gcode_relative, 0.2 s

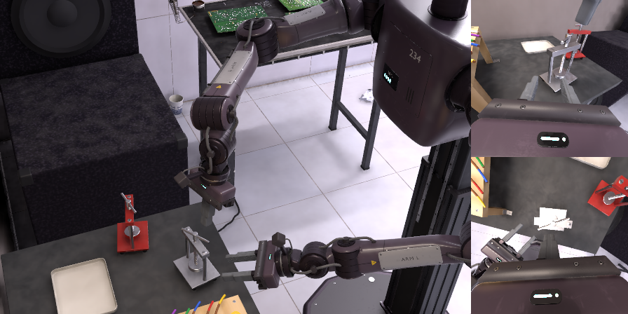R 587 -27 182, 16 6 -99, 35 -94 0, 0. L 556 46 78, 82 -48 -31, -50 -87 0, 46. Camera 930 967 1269, -29 -70 -65, -93 37 2

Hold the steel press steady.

T1 G91 G1 X-0.8 Y-1.6 Z-1.7
T2 G91 G1 X10.1 Y-7.2 Z-3.8
